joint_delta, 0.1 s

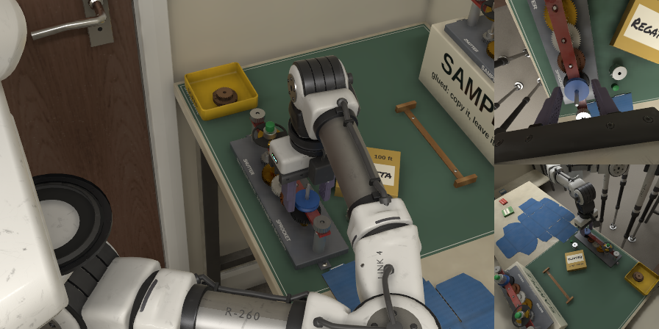R joints 45 95 -81 125 99 -95 -8, 610 118 79, 1 -1 -100, 100 -2 1, 49. Torso joints 571. Base. Camera 246 -487 908, 27 62 -74, 92 -39 1

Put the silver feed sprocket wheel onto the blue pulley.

R500502505499505497500500
